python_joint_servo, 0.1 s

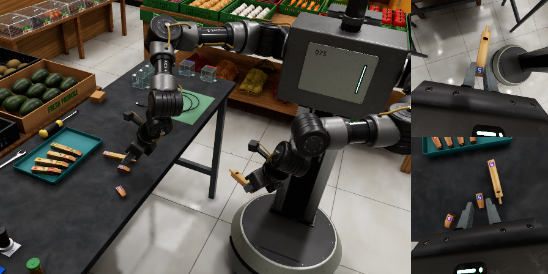R joints 103 46 -129 91 -79 -18 38, 526 -547 63, 7 -53 -85, -99 -13 0, 28. L joints 90 -7 -95 61 -66 26 -137, 519 -131 116, -26 -44 -86, -87 50 0, 17. Torso joints 696. Camera 1297 1 843, -76 -28 -59, -39 92 7
right.servo_j([1.791, 0.810, -2.257, 1.594, -1.379, -0.310, 0.667])
right.gripper.move(0.028)
left.servo_j([1.579, -0.115, -1.654, 1.067, -1.147, 0.462, -2.391])
left.gripper.move(0.017)
torso.move(0.696)

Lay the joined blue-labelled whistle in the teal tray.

right.servo_j([1.729, 0.814, -2.263, 1.535, -1.314, -0.337, 0.624])
left.servo_j([1.579, -0.116, -1.655, 1.065, -1.147, 0.463, -2.391])
left.gripper.move(0.000)
